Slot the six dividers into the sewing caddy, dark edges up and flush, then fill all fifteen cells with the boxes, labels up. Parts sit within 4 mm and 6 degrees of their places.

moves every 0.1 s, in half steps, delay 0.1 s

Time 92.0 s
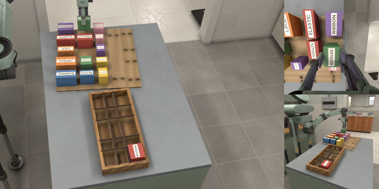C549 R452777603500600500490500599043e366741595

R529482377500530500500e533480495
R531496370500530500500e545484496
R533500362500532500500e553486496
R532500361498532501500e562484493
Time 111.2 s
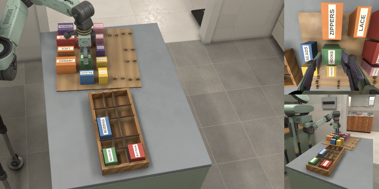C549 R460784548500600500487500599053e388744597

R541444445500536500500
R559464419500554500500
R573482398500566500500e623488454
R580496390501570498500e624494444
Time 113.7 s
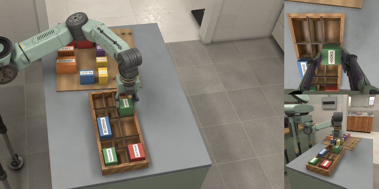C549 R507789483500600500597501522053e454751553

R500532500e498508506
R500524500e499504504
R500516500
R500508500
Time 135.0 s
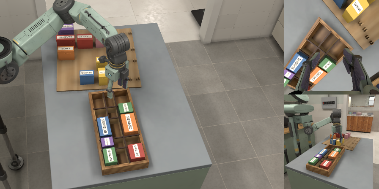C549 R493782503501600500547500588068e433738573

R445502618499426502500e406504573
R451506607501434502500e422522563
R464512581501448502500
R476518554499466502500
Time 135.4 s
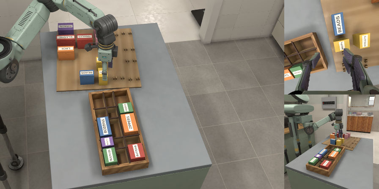C549 R482783527501600500497500600069e415740587

R488516526499482502500
R495512511
R499506502
hold
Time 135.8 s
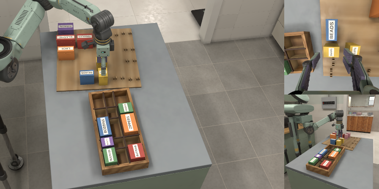C549 R480786532500600500485501599069e412742589

hold
R498508499
R499516498
R499528498
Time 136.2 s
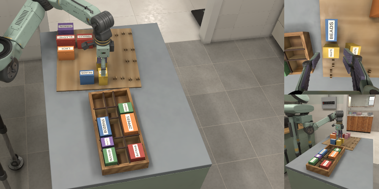C549 R480787532500600500485500599068e412742589

R501536498
R500534500
R500522500
R500510500
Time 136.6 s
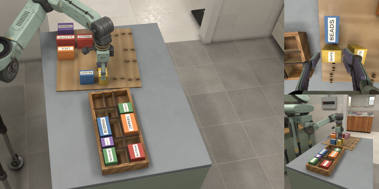C549 R480794531500600500486500599069e412746590

hold
hold
R500500500500500500477
hold
hold
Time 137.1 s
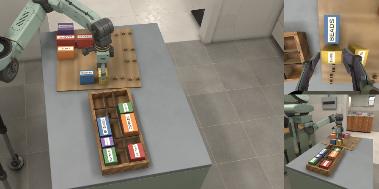C549 R480794531500600500486500599064e412746590

hold
hold
hold
hold
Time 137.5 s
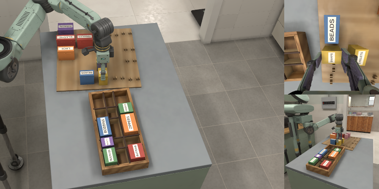C549 R480794531500600500486500599054e412746590

hold
R500494500500500500490
R500486500e497486495
R502466494500504500500
R507446483500510500500
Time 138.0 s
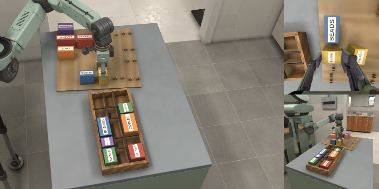C549 R480792531500600500486500599053e412743590

R518432457500520500500
R530430432502534501500e562468451
R540440405502548501500e581470434
R546456390500556500500e590482424
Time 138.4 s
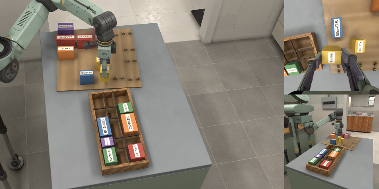C549 R484778520500600500505500600053e424738580

R549476379498560499500e595494417
R550492377499560498500e592504412
R552500378501560498500e583508405
R552500378499562498500e579514398
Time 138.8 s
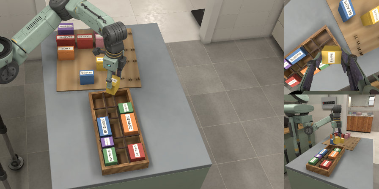C549 R495773495499600500547500588053e444737560

R551502379499562498500e568512393
R551502379499560498500e559512388
R551502379499560498500e549510381
R550508383499558498500e539514378
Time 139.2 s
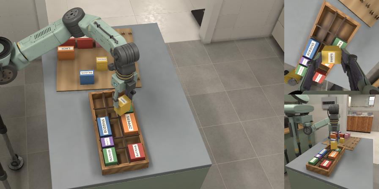C549 R504773472499600500578501563053e455739542

R543518400499550498500e528518394
R534528418499540498500e520520416
R523538448499526498500
R513540475499514498500
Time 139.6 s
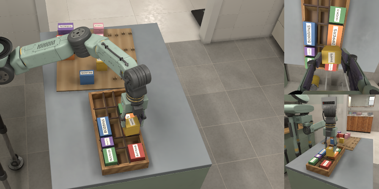C549 R514777449499600500596501527053e462744516

R509532492
R502516499501502498500
R500508500
hold
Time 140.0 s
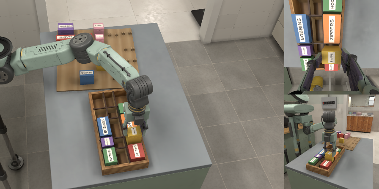C549 R515783447500600500597500523053e463746516

hold
hold
hold
R499502502
R501506502
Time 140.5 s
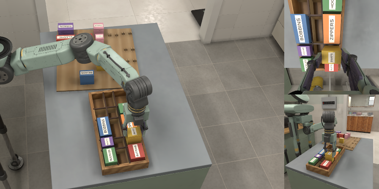C549 R515783447500600500597500523053e463746516

R501510502
R500516500
R500524500
R500530500
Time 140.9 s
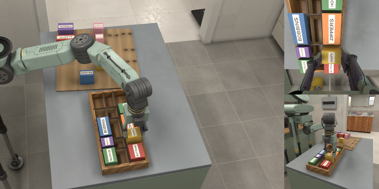C549 R515787447500600500597500523053e464748517

R499534502
R500534500e502510509
R500526500
R500516500
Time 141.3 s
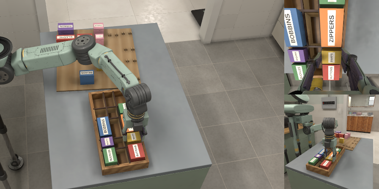C549 R515793447500600500597500523053e464751519

hold
hold
R500502500500500500510
R500502500500500500508
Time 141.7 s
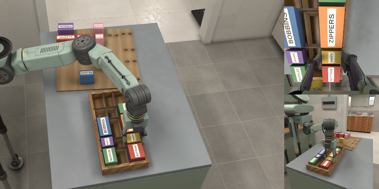C549 R515794447500600500597500523054e464751519

hold
hold
hold
hold
R500492500
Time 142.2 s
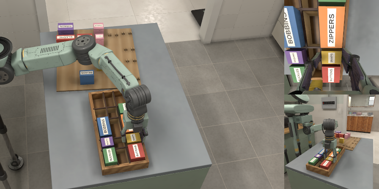C549 R515794447500600500597500523061e464752519

R499482502
R495462511500496500500
R488448526500492500500
R475450557500482500500e483470558
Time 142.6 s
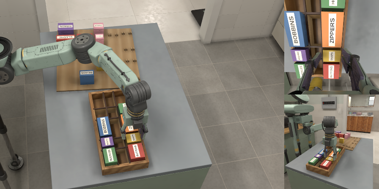C549 R514787450500600500597500526061e463748521

R463462587500474500500e475474593
R453480611500468500500e466484617
R448494624499462502500e455492629
R444500630499460502500e445494628
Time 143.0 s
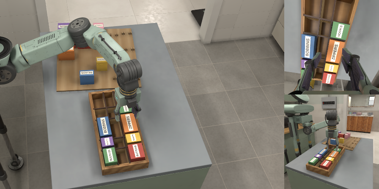C549 R505782471501600500588499547061e456744544

R443500633501460502500e434496622
R442500631501462502500e426498612
R444500632501460502500e417502607
R444500632499460504500e409504599
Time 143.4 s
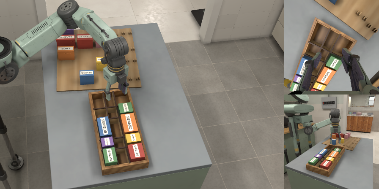C549 R493782498501600500571499570061e440744569

R443500633499460504500e401506592
R441502633501460502500e395508584
R444502630501462502500e394510573
R444502632501462502500e390514564
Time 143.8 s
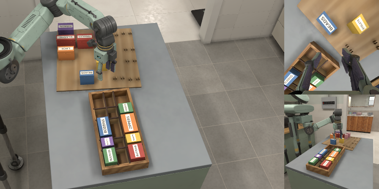C549 R481782526501600500549500587061e418746587

R443500633499460502500e381506553
R442500631499460502500e371482536
R445500628501462502500e379482523
R444500630501460502500e389498518
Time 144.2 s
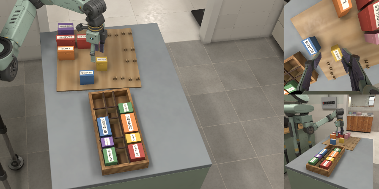C549 R469782554500600500522500598061e392745596

R444500630500460500500e400514515
R448500622502464501500e412518510
R450504617502466501500e422512503
R459512590501474502500e439496495
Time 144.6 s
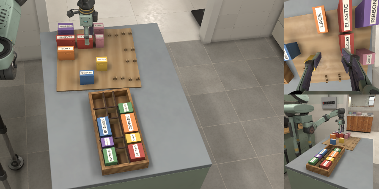C549 R457782580501600499495501600061e372748598

R474518561501482502500e455480489
R489516530502490501500e476482491
R497510510
R499506502
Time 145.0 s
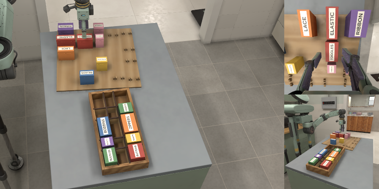C549 R454785588500600500486500599061e366745597

R500504500
hold
hold
R500506500500500500497
R502516501
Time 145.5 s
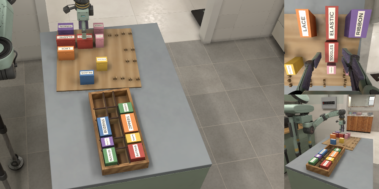C549 R454786588500600500486500599061e366746597

R502528501
R502536499
R500532500
R500522500
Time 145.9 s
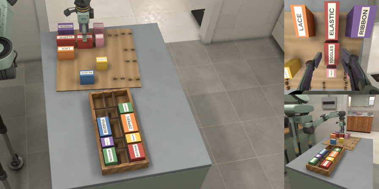C549 R454791588500600500486500599058e366748598

R500510500
hold
hold
hold
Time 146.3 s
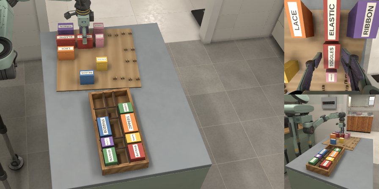C549 R454794588500600500486500599058e366750598

R500500500500500500477
hold
hold
hold
hold
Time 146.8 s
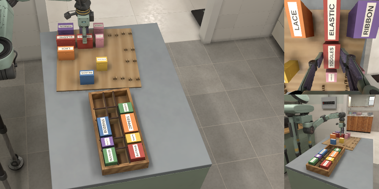C549 R454794588500600500486500599045e366750598

hold
hold
hold
hold
hold
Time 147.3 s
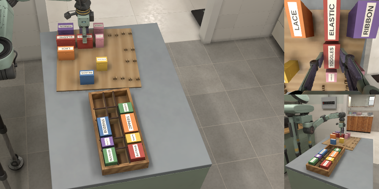C549 R454794588500600500486500599043e366750598

R500492500
R500482500e499484496
R500458500
R501438498
R504426487500506500500
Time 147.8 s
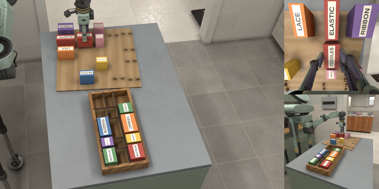C549 R454788588500600500486500599043e366746597

R507426467500514500500e520462487
R517446434500530500500e532468490
R526466403500544500500e549480495
R532484380499554502500e565488498
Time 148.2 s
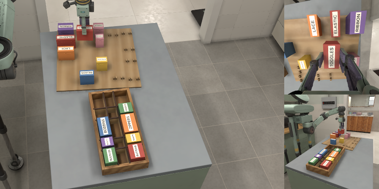C549 R456775578500600500501500600043e373740595

R534494366499562502500e578492495
R535500362498562499500e588494492
R536502359498564499500e598494484
R536500359498564499500e607492475
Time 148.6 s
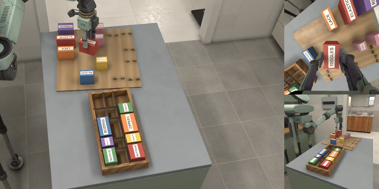C549 R464773550500600500544500590043e392737593

R534500360498564499500e612492466
R535500364498562499500e613492455
R535504364498562499500e614496445
R534514366498560499500e611502438
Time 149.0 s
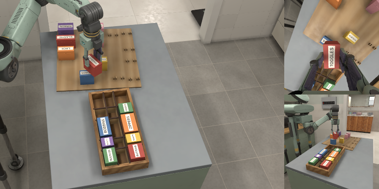C549 R471773521499600500580500560043e416736584

R533524376499556498500e602508436
R525534405499542498500e577514449
R517540434498530499500e551518467
R509532467498516499500
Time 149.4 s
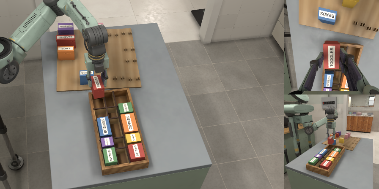C549 R477779497500600501596500527043e433738572

R505522489
hold
R500504500
hold
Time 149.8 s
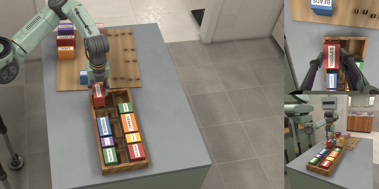C549 R478783495500600500597500523043e435739572

hold
hold
R501502502
R501506502
R499510502
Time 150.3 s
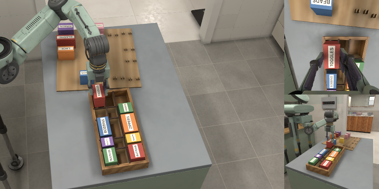C549 R478784495500600500597500523043e435740572

R500516500
R500524500
R500530500
R500532500
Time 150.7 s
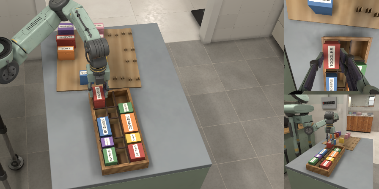C549 R478789495500600500597500523043e435742573

R500532500
R500526500
R500516500e499502502
R500508500e498496501
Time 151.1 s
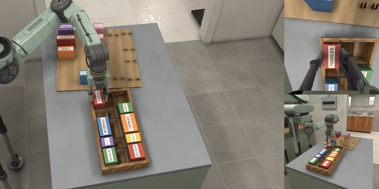C549 R478794495500600500597500523043e436744574

hold
hold
hold
R500502500500500500510
R500502500500500500508
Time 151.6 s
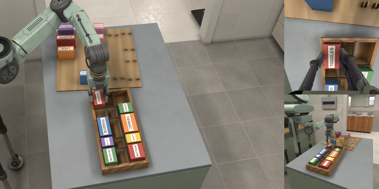C549 R478794495500600500597500523044e436744574

hold
hold
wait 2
R500492500500500500517
R499482502
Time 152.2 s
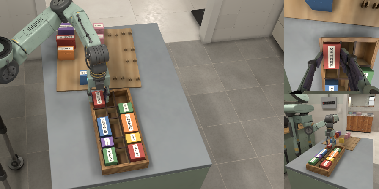C549 R478794495500600500597500523052e436744574

R495462509500498500500
R490448522500492500500
R479450550500480500500e452478530
R467462578500470500500e425482549
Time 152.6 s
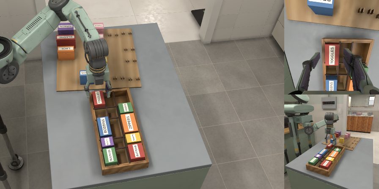C549 R477787497500600500597500525069e434742575

R454480603500460500500e403496564
R445494619500454500500e384508571
R444500623499452502500e375514564
R442500629499450502500e370516554
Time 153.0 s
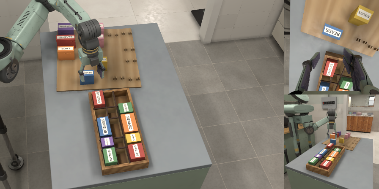C549 R466782520501600500584499554069e407741591

R442502629501450502500e369520543
R442502631501450502500e370522531
R445502628501452502500e378522519
R445500628501452502500e380512505
